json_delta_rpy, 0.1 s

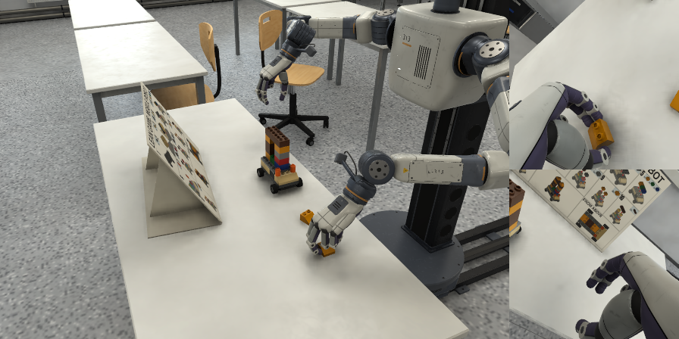R 510 -210 923, 0 0 -100, 100 -2 0, 43, tips 15 17 124, 24 76 126, 7 76 125, -10 40 66, -21 39 60. L 635 342 779, 0 0 -100, -100 -4 0, 33, tips 15 -22 124, 24 -70 125, 6 -71 125, -10 -40 66, -21 -39 59. Base. Camera 1066 959 1455, -32 -78 -53, -92 39 -2

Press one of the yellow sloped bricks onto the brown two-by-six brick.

{"left": {"position": {"x": 0.1, "y": 0.0, "z": -0.5}, "grip": 0.15, "thumb": {"thumb_x": 0.0, "thumb_y": -1.2, "thumb_z": 0.0}, "index": {"index_x": 0.0, "index_y": 1.1, "index_z": 0.0}, "middle": {"middle_x": 0.0, "middle_y": 1.2, "middle_z": 0.0}}}
